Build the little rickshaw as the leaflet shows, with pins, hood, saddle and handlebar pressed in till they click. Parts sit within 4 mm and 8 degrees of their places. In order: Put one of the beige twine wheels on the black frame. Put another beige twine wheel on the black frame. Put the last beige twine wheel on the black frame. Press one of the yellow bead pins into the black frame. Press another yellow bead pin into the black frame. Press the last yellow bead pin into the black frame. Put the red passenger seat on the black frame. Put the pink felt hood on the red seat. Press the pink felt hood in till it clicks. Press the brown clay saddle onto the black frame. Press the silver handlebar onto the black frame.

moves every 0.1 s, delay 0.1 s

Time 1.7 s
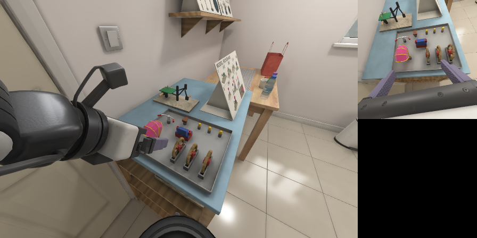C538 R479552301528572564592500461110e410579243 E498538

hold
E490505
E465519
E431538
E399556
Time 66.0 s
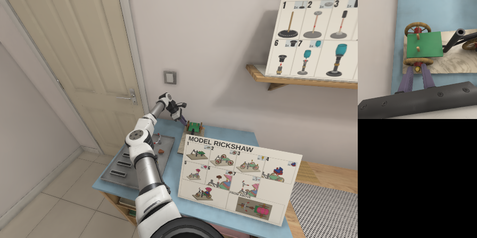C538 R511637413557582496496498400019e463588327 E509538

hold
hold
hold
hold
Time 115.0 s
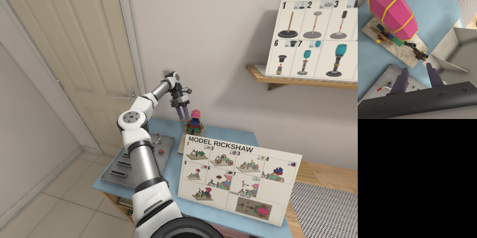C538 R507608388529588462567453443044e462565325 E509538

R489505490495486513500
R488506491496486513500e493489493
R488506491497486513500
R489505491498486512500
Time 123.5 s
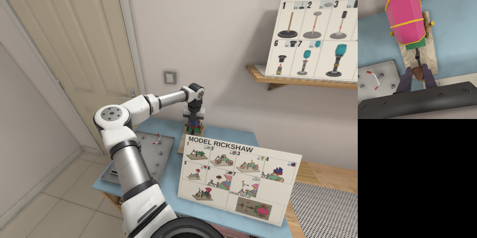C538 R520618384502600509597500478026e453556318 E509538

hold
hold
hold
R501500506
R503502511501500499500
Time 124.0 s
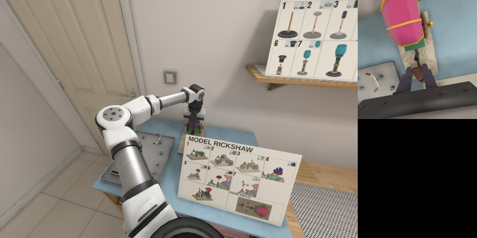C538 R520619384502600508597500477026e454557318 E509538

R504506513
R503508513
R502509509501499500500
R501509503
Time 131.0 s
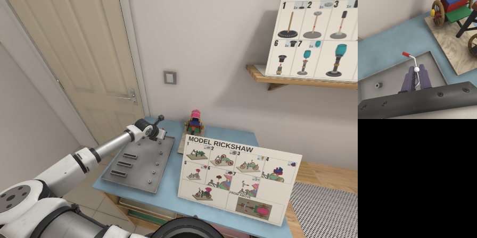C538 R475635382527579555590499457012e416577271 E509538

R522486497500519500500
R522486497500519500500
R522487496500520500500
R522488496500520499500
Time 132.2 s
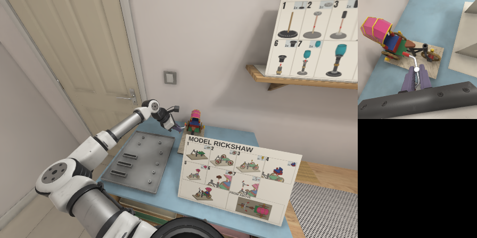C538 R503619378561578515526499403012e424582289 E509538

R522490495500519500500
R522490495500520500500
R522491496500520500500
R522492496500519500500
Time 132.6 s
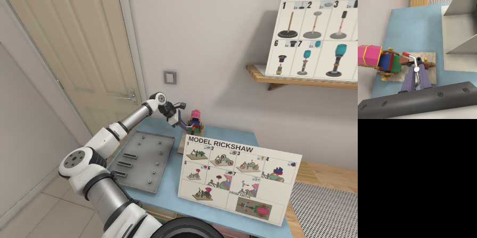C538 R512614376562578497498499400012e430582299 E509538

R519496496500514500500
R515500497500509500500
R509502499
hold
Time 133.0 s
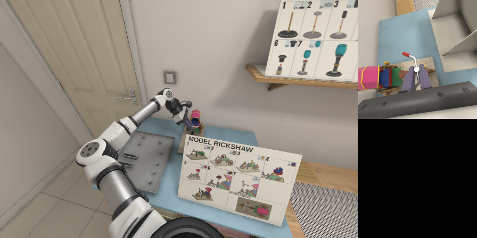C538 R519613374561578486479499402012e436581307 E509538

R501500500500500500500
R500500500
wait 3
R500502499500501500500
R500504499
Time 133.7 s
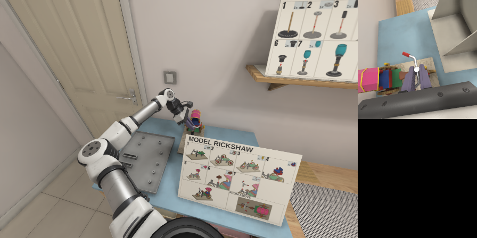C538 R519613374561578486479499402012e437581308 E509538

R500506500500501500500
R500507500
R500508500
R500509500
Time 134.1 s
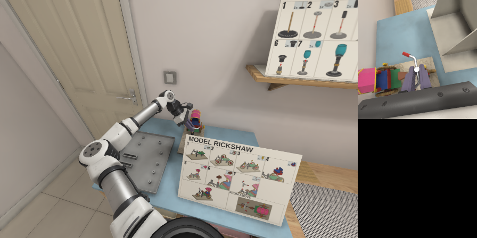C538 R520616374561578485478499402012e437583308 E509538

R500510500
R500510500
R500509500
R500510500
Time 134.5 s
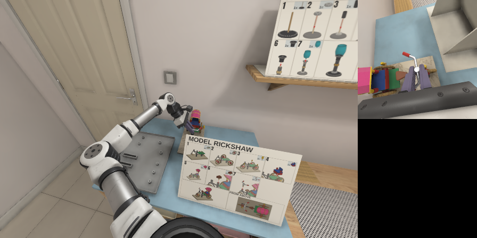C538 R520619374561578485478499402012e437585308 E509538

R500511500
R500509500
R500504500
R500500499
R500498499
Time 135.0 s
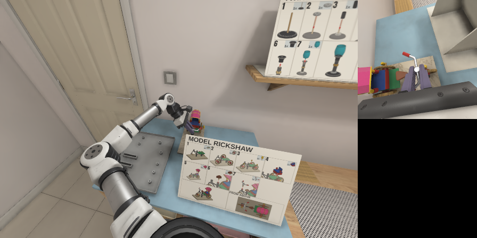C538 R520619375562577486478499402012e437585308 E509538

hold
hold
R500498499500500500511
hold
hold
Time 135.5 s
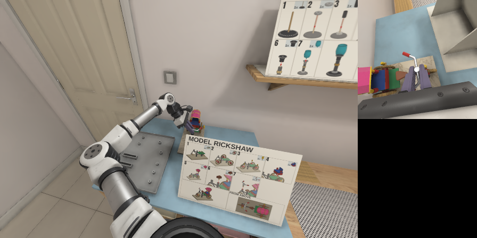C538 R520619374561578486478499402012e437585307 E509538

hold
hold
hold
R498498501
R494493502
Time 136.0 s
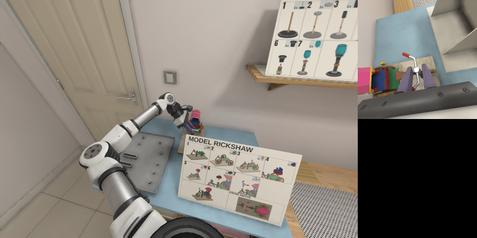C538 R520618374561578485478499402023e437585307 E509538

R487484504
R480474505
R477466505
R478462505
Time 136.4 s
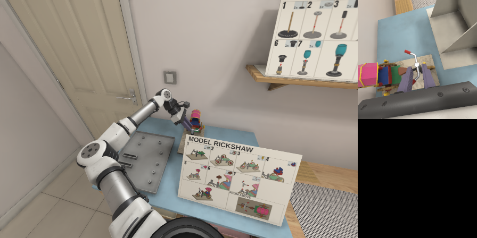C538 R515612375561578486478499402023e436582307 E509538

R484465504
R492474502
R497486501
R500494501
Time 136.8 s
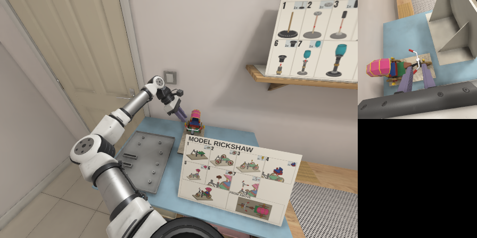C538 R508598377561578486478499402023e436575306 E509538

hold
R500500500
hold
hold
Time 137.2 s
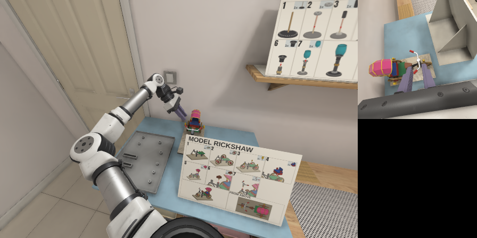C538 R508597377561578486478499402023e436574307 E509538

hold
hold
hold
hold
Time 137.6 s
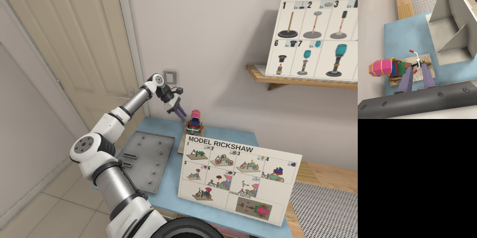C538 R508597377561578486478499402023e436574307 E509538

hold
hold
hold
hold
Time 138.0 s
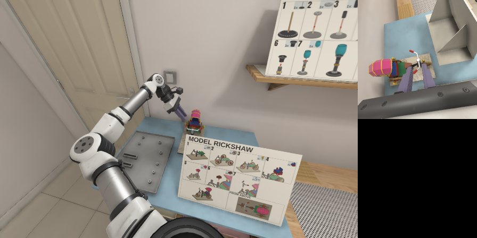C538 R508597377561578485478499402023e436574307 E509538

done
